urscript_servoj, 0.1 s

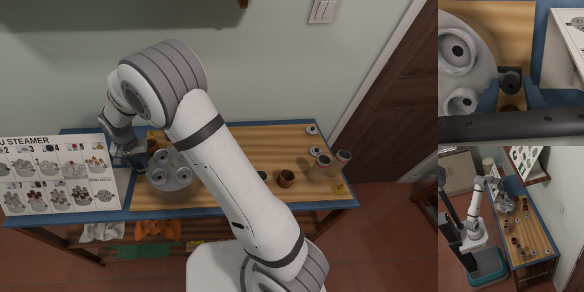R joints -45 38 98 -1 44 -138, 461 394 127, 0 0 -100, -6 100 0, 36. Torso joints 506. Base. Camera 0 143 753, 64 -6 -77, -10 -100 0
servoj([-0.7785, 0.6630, 1.7029, -0.0088, 0.7756, -2.4149])
rq_move(172)
set_torso([0.506])
set_base([0.000, 0.000, 0.0000])

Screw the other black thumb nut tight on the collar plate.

servoj([-0.7786, 0.6644, 1.7029, -0.0082, 0.7750, -2.4489])
rq_move(223)
